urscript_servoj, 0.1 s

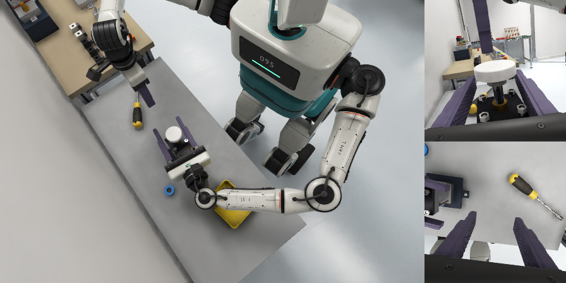R joints 126 50 -101 99 -64 103 -117, 425 -252 210, 0 0 -100, -21 -98 0, 66. L joints 78 20 -91 72 -4 57 -99, 448 -140 160, -34 -94 0, -94 34 1, 68. Torso joints 244. Base. Camera 593 265 961, -23 -31 -92, -66 75 -9
servoj([2.2010, 0.8646, -1.7603, 1.7338, -1.1215, 1.7955, -2.0498]) # right
rq_move(124) # right
servoj([1.3576, 0.3469, -1.5804, 1.2607, -0.0759, 0.9952, -1.7284]) # left
rq_move(120) # left
set_torso([0.244])
set_base([0.000, 0.000, 0.0000])

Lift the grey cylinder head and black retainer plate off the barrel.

servoj([2.2029, 0.8631, -1.7591, 1.7316, -1.1197, 1.7979, -2.0496]) # right
servoj([1.3798, 0.3840, -1.6131, 1.3207, -0.0397, 0.9770, -1.7493]) # left
set_torso([0.243])
